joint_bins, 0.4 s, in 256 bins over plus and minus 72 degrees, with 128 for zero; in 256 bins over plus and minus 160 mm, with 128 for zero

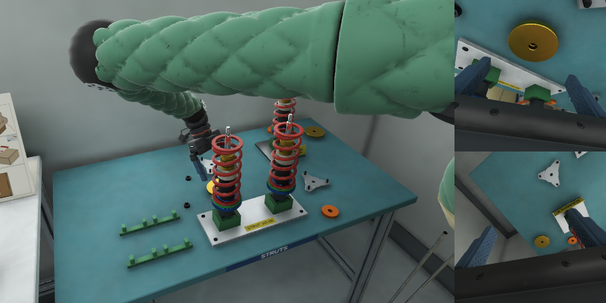R joints 91 40 -98 122 -93 84 -83, 627 -73 381, 0 0 -100, 25 97 0, 106. L joints 81 48 -118 83 117 -69 53, 713 351 85, -43 -25 -86, 50 -87 0, 110. Torso joints 816. Camera -136 605 744, 79 -27 -55, -31 -95 2

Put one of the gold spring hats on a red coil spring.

128 128 128 128 128 128 128 245 126 127 128 127 128 129 128 255 128
